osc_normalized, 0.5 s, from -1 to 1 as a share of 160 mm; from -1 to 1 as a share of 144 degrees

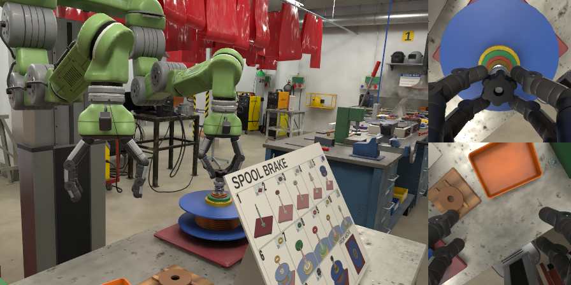R 564 -295 1053, 8 -5 -100, -58 -82 0, 84, tips 18 -50 147, 18 50 147, -18 50 147, -18 -50 147. L 566 30 1027, 0 0 -100, -75 -66 0, 23, tips 19 19 146, 18 -21 146, -18 -18 146, -18 18 146. Base. Camera 1067 -647 1254, -60 78 -18, 78 62 5

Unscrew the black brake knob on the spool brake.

[0.000, 0.000, 0.000, 0.000, 0.000, 0.000, -0.34, 0.000, 0.000, 0.000, 0.000, 0.000, 0.000, 0.000, 0.000, 0.000, 0.000, 0.000, 0.000, 0.002, 0.002, 0.001, 0.000, -0.001, 0.101, 1.00, -0.003, -0.038, -0.015, 0.000, 0.053, -0.018, 0.000, 0.049, -0.017, 0.000, -0.043, -0.015, 0.000, 0.000, 0.000]
